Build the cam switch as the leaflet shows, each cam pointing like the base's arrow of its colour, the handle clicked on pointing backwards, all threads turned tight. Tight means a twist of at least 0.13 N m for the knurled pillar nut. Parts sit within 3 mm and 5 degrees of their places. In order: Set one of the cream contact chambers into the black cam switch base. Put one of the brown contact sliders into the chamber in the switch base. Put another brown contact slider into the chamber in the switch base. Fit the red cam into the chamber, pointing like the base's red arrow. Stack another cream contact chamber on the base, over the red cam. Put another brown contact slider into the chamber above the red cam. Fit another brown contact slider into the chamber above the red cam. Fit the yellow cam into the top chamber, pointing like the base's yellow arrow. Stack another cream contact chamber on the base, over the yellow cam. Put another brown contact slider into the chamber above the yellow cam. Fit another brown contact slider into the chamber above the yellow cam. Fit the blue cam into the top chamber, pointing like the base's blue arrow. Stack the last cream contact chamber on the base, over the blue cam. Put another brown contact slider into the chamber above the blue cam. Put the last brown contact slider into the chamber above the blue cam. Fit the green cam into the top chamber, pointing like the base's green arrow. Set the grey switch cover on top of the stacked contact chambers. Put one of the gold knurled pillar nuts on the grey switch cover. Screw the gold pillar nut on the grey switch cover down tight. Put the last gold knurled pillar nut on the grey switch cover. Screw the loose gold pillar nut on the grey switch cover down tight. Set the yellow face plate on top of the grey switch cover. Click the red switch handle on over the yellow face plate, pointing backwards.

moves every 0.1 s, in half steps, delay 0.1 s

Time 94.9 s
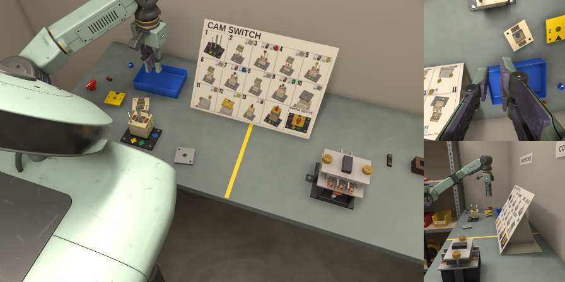C553 R465671446500600500411500546015e397639394

R488514522500498500500
R472528544500494500500
R457542569500482500500
R447550585500472500500
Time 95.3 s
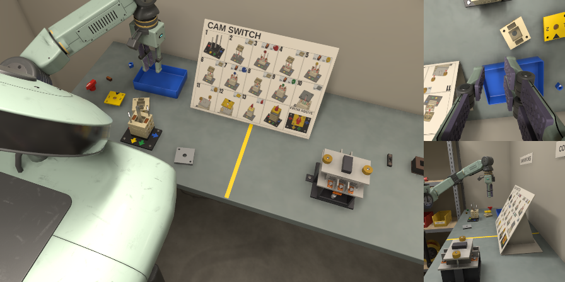C553 R462673451500600500410500544030e397640394

R444554593500464500500
R443556595501460501500
R444556593501460501500
R441556596503458500500
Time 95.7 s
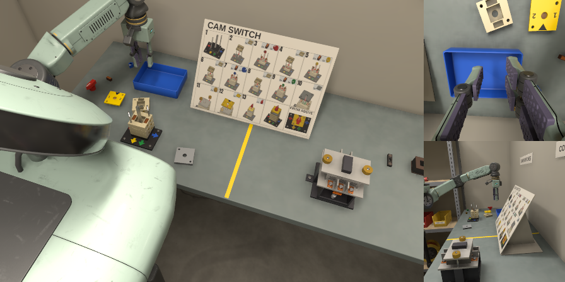C553 R451684469501600499403501522030e400646399

R443556595503460500500
R443556595501460501500
R446560592501464501500
R452562581504470502500
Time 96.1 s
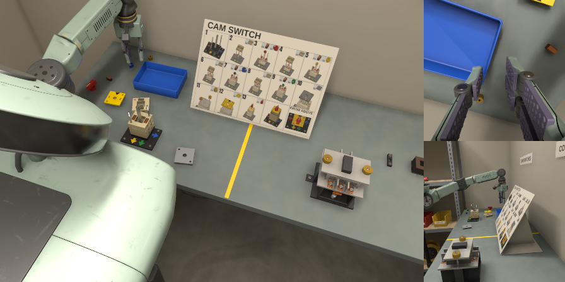C553 R439696488501600499400501494030e408652406

R464562559504480502500
R478554536503490503500
R491532517
hold
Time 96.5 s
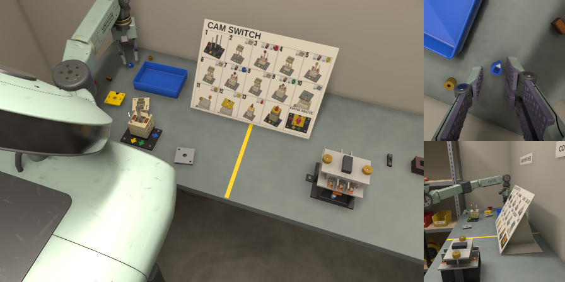C553 R432708500500600499402500479030e418658412

hold
hold
R500508500501498499500
R499516501
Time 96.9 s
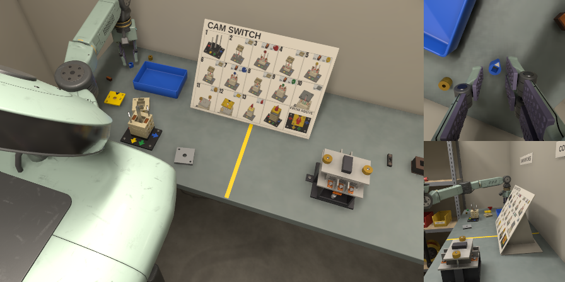C553 R432709501500600500402500479030e418658413

R499520501
R501516501
R503512500
R500506500500498500484
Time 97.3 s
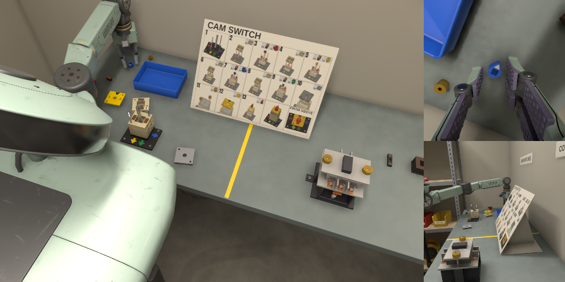C553 R431713501500600500402500478030e417660412

hold
R500500500500500500500
hold
hold
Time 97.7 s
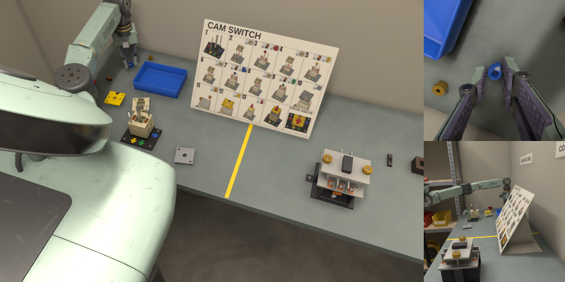C553 R431714501500600500403500477017e417661412

hold
R500494500
R502472493
R504444480500496500500
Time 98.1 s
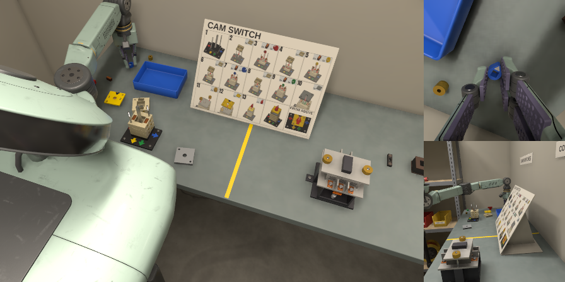C553 R432713501500600500403500478016e417660412

R512428451500482500500
R520430423500468500500
R525436399500452500500
R528446391499440499500
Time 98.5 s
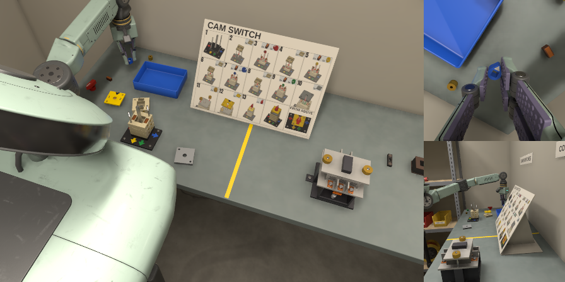C553 R435699490500600501407500463016e408654407

R528452388497434497500
R530454387497432497500
R530452387499430499500
R530452387496430498500
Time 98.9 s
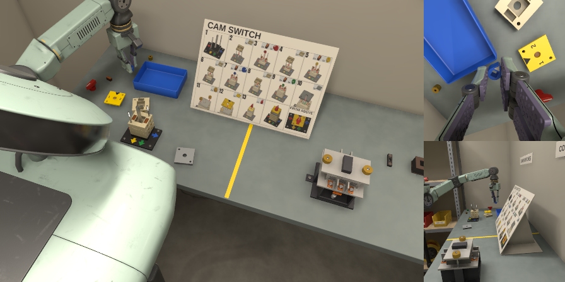C553 R441689467500600502433501425016e393646393

R530452390496432498500
R530452387497430497500
R531452385499430499500
R531454385497432497500e479466444
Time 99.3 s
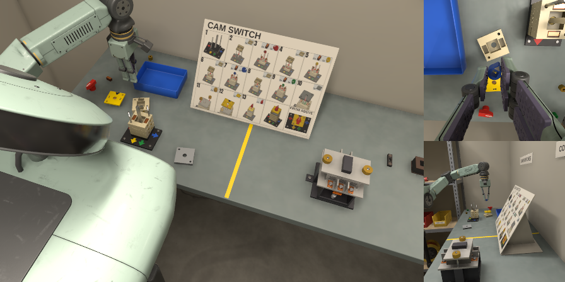C553 R446679444500600502476501403016e386637381

R530466387496444498500e476498462
R528482394496456498500e476516473
R520508423497474500500e481516482
R514530455499488499500
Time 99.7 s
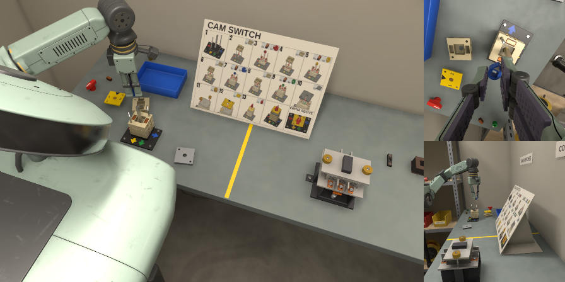C553 R452674422500600501512501401016e381634371

R505528482
hold
R500500500
hold
R500502500
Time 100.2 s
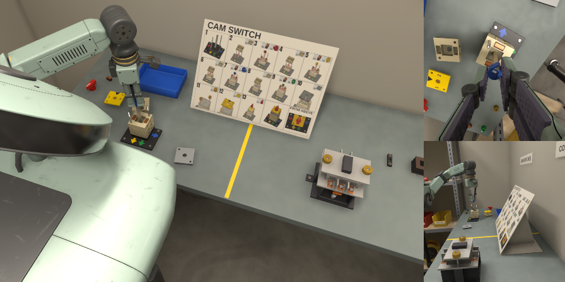C553 R453678419500600501514501401016e379636370

R499508501
R499514501
R499520501
R500522500
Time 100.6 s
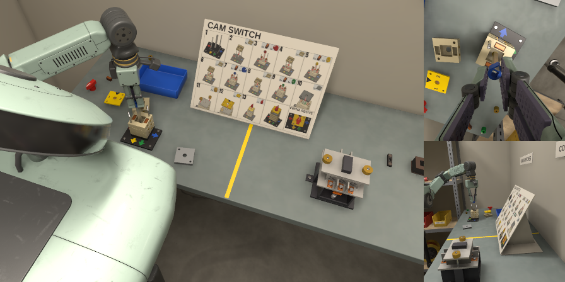C553 R453680419500600501514500401016e379637370

R500528500
R500538500
R500546500
R499552501
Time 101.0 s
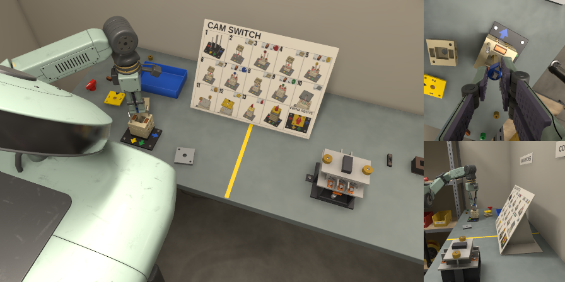C553 R453686419500600500514500401016e378639370

R499548501
R499540501
R500528500
R500516500
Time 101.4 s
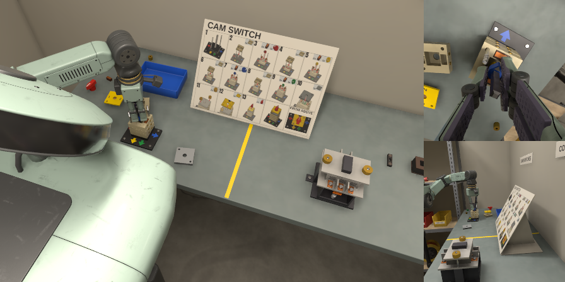C553 R453696419500600500514500401017e377644371

hold
hold
hold
R499500501500500500506
hold
